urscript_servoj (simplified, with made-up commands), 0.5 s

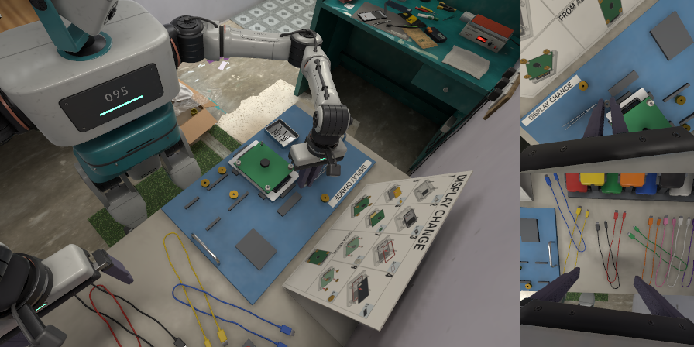R joints 110 46 -87 95 106 -106 51, 460 -241 1058, 0 0 -100, 0 -100 0, 128. L joints 87 54 -79 95 88 -98 16, 490 307 928, 2 0 -100, -40 -92 -1, 14. Torso joints 325. Base. Camera 661 -81 1598, -35 39 -85, 65 76 8
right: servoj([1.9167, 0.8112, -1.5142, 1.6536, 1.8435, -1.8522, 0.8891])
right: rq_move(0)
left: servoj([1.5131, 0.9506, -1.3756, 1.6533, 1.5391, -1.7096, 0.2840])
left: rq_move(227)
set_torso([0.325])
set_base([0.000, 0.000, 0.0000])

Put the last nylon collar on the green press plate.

right: servoj([1.9169, 0.8110, -1.5143, 1.6551, 1.8428, -1.8518, 0.8899])
left: servoj([1.5422, 1.2524, -1.2979, 2.1594, 1.7046, -1.7768, 0.5082])
left: rq_move(239)
set_base([0.000, 0.000, 0.0003])
